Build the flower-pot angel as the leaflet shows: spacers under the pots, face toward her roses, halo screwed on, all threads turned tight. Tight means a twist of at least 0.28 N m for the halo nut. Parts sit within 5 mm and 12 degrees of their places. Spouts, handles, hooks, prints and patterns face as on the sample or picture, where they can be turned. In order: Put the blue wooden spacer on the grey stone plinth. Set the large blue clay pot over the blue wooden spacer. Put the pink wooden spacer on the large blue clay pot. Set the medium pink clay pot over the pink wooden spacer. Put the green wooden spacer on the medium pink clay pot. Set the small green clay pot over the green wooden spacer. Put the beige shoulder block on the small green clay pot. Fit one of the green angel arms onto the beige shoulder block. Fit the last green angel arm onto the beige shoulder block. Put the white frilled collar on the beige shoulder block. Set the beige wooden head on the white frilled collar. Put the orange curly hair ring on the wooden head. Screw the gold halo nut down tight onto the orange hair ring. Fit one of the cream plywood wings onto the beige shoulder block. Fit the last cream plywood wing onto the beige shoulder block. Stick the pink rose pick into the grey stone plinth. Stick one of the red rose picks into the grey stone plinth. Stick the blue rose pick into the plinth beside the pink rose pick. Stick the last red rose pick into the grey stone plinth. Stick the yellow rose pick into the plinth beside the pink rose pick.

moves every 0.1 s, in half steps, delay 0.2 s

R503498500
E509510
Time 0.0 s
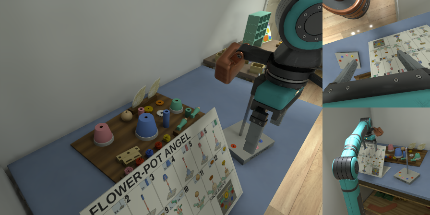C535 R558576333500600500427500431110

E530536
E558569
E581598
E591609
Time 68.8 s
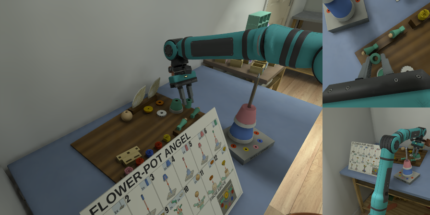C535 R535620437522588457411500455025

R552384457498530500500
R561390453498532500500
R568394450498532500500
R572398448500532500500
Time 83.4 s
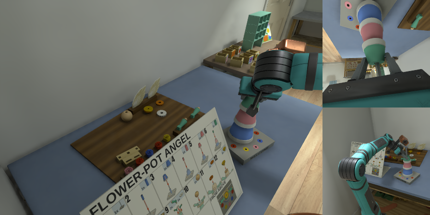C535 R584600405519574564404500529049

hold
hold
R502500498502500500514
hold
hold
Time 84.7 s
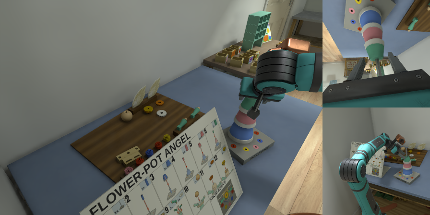C535 R580594397518574565404500527063

R414462486486464502500
R410474489484460499500
R409486490484458496500
R413500487485458493500
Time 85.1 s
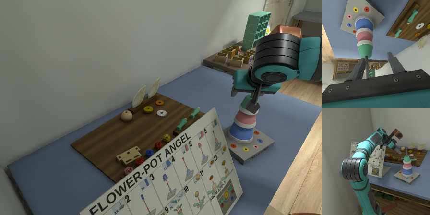C535 R567587393506579561400502508060

R415508486485458492500
R419516484486458492500
R419520484487458489500
R423526483486458488500
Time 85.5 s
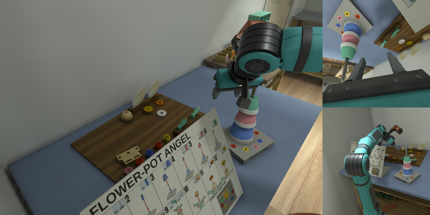C535 R550589391495585553402507479060

R422528483486458487500
R424530482486458488500
R424528483487458487500
R426528482487458487500
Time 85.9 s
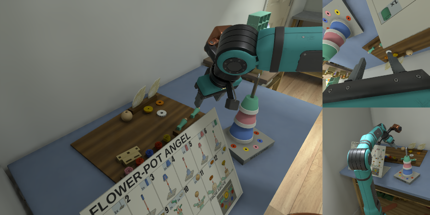C535 R536594388490590543412513455060

R426528482487458488500
R424528481486458489500
R426530483487458488500
R426530482488458487500
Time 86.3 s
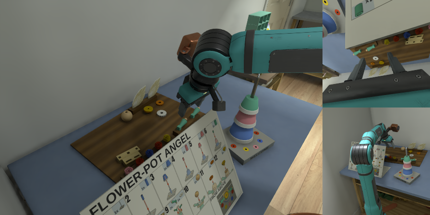C535 R522599385488594533428515433060

R426530483487458487500
R427528481486460488500
R428528481485460486500
R427528481487460486500
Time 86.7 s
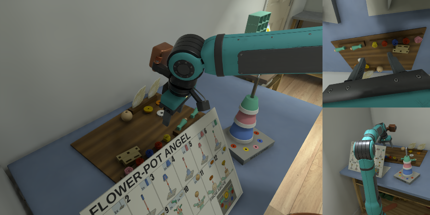C535 R509605382489597523448514416060

R427526483487458486500
R430528483487458486500
R432528484486458486500
R434530484486458487500
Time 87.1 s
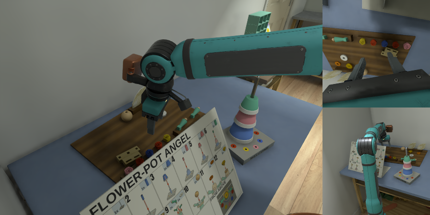C535 R496610379494599513473511404060

R437530485489458487500
R442532486491458486500
R449534486492458486500
R457536488494458484500
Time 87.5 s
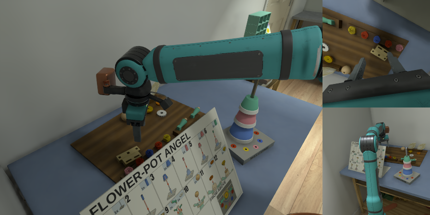C535 R485616376500600506496506400060

R463538490496458485500
R471540492498458484500
R476542493500458483500
R483542495502458483500
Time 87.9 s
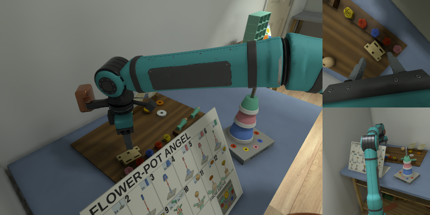C535 R477624374509599505525502403060

R486544495504458485500
R493542495504460487500
R495540498505464485500
R497534497505470488500
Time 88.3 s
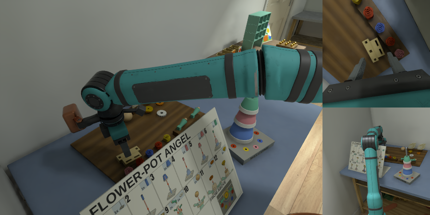C535 R475631374516598510546501411060

R498524498503478492500
R500514500502486496500
hold
R502500500
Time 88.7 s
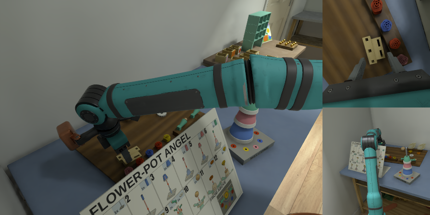C535 R474636373520597515560500420060

hold
R502496498500500500500
R502496500
E507501
E526506
E555514
E588522
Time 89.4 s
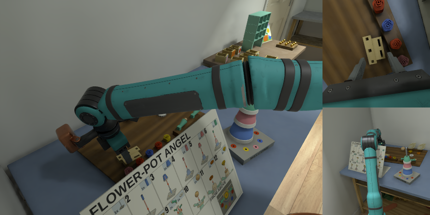C535 R474637373521597515560500420060

E619530
E643535
E657539
E662540
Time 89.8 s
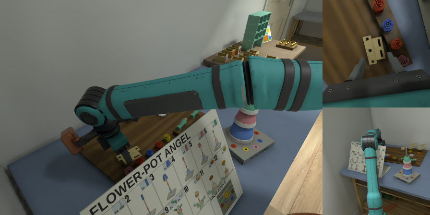C535 R474637373521597515560500420060

E656539
E640535
E615529
E583521
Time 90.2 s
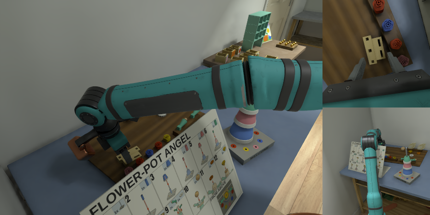C535 R474637373521597515560500420060

hold
hold
hold
hold
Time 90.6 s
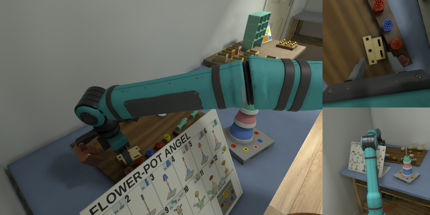C535 R474637373521597515560500420060

hold
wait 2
R503514500
R502530501
R502538501
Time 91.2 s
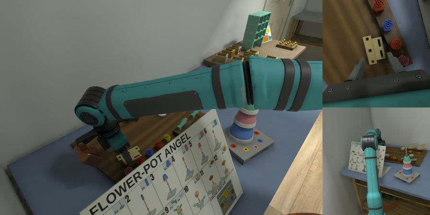C535 R474637373521597515560500420060

R502532501
R503518500
hold
hold
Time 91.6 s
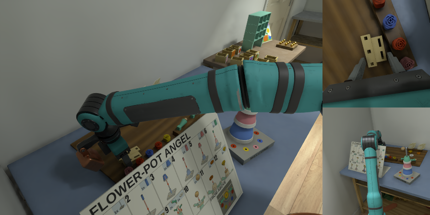C535 R474643373521597515560499420060

hold
R503496500500500500494
hold
R503496500500500500494
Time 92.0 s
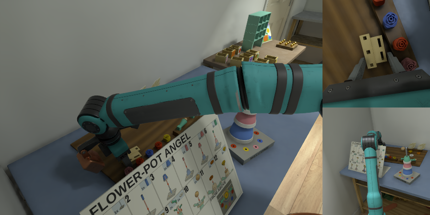C535 R474644373521597515560500420054

hold
R501496498500500500494
hold
R502496501500500500494
R502498501
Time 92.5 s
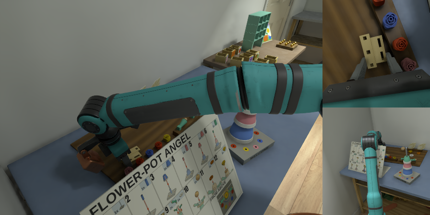C535 R474644373521597515560499420052

hold
hold
R504480501
R505462506500502500500
R512446521502512501500
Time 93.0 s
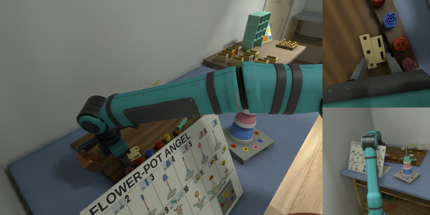C535 R474643373521597515560499420052

R518442539500524500500
R525438558500536500500
R528432569500544500500
R532430572500548500500
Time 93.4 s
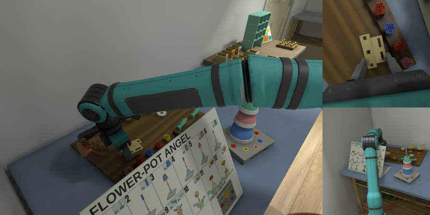C535 R476634379522597513551500414052

R533428572500548500500
R537430569501548498500
R541432563501546498500
R546436556502546500500
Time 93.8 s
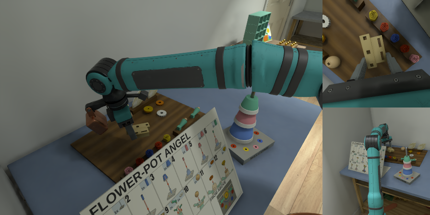C535 R482622392525597505523499403052

R550440551502546500500
R554442541500548500500
R559446537500548500500
R564448529500548500500
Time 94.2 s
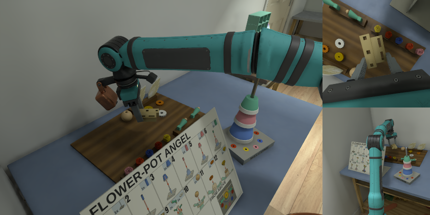C535 R490612401526597499495500400052

R570450523500548500500
R573454518500548500500
R577456514500548500500
R579458512500546500500
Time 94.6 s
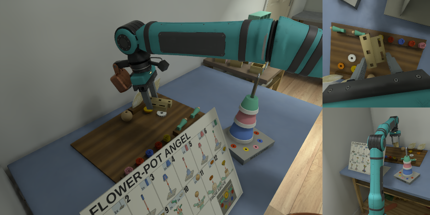C535 R503603406523597490462500407052

R577456509500546500500
R576458511499546498500
R577456510499548498500
R578458512500548500500
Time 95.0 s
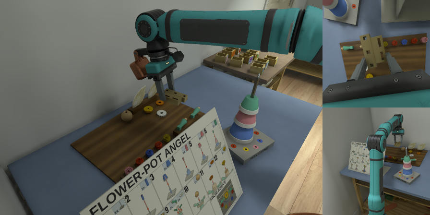C535 R514596407520597484441499420052

R577458510500548500500
R576458511501548499500
R575458511501548498500
R576456511500546500500
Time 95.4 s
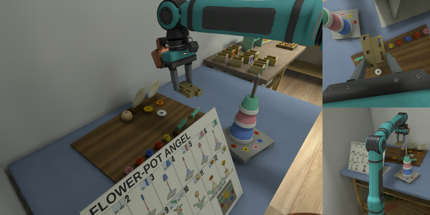C535 R527589410515597479420499441052

R575456512500546500500
R576456511500546500500
R574460511500548500500
R573462509500548500500
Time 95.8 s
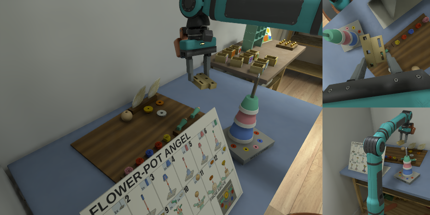C535 R540582412508597476406500466052

R571464507500548500500
R567468503500546498500
R564470500500546498500
R562474499500546498500
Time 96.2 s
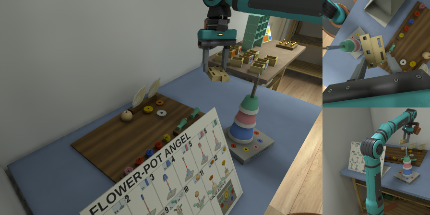C535 R554576413500597474400500498052

R560476497500548500500
R558480495500548500500
R556482493500548500500
R553484491502546500500
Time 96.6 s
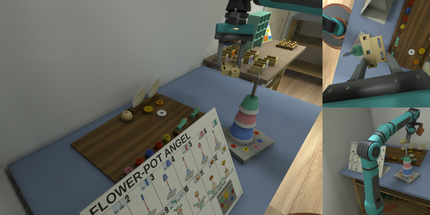C535 R564572413493597475404500527052

R551486490500546500500
R549486489500548500500
R550486489500548500500
R551488489502548499500
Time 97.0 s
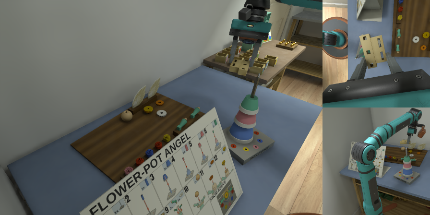C535 R572570412487596477414500551052

R550488487502546499500
R548488489500544500500
R543488490500540500500
R534492493500532500500
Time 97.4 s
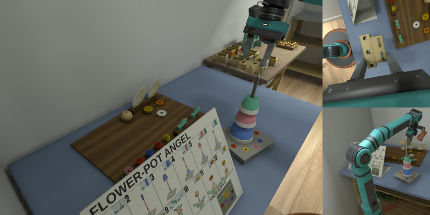C535 R582568410480597483434500575052

R525492495500522500500
hold
R507496497
hold
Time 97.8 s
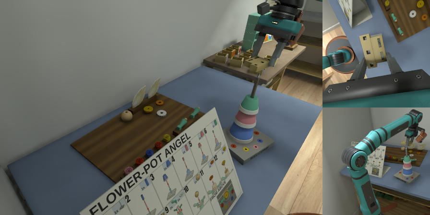C535 R586567409478597486444500583052

R502498497
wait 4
R499498497
hold
hold
hold
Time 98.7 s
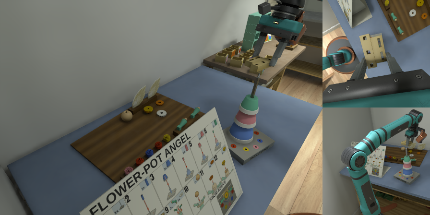C535 R586567409478597486444500583052

R501512498500502500500
R499526497503504499500
R501530496
R501524496
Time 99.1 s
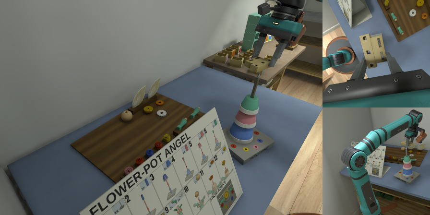C535 R585571409478597486445500584052

R501518498
R501516498
R501514498
R501512498
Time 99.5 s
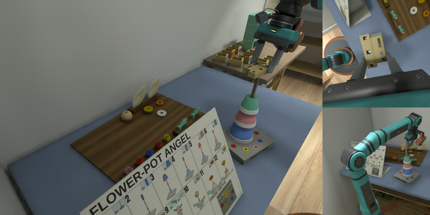C535 R585574409478597487446499584052

R501514498
R501516498
R501526498
R501538498
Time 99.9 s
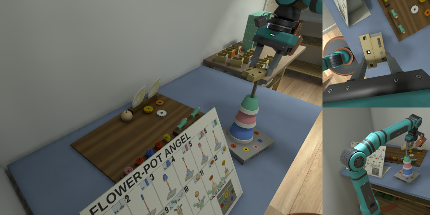C535 R585577409478597487446499584052

R501556498
R501570498
R501566498
R501556498
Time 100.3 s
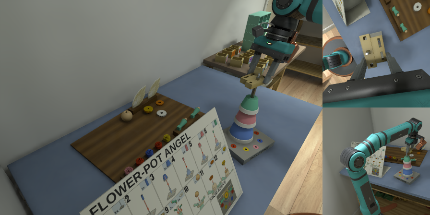C535 R585586409478597487445499584052

R501538498
R501526496
R499514497
hold
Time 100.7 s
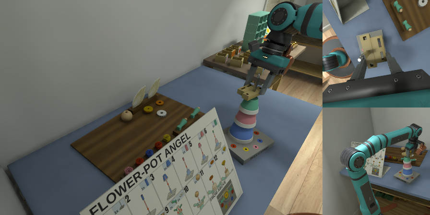C535 R585594409478597487446499584052

hold
R501500498500500500510
R501500498500500500508
hold
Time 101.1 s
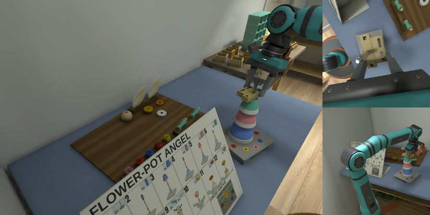C535 R585595409478597487445499584053

hold
R501494498
R501478498
R501458498
R501434498
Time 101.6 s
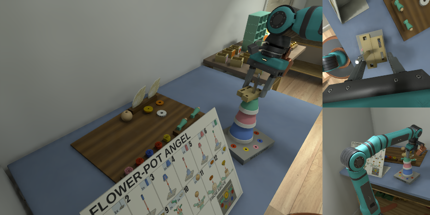C535 R585595409478597487445499584060

R501420498
R501412498
R499410497
R497412498
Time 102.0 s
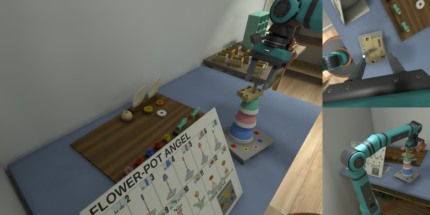C535 R585584409478597487445499584060

R489414498500498500494
R468430498502494497500
R440452497503492495494
R417502498506488492494
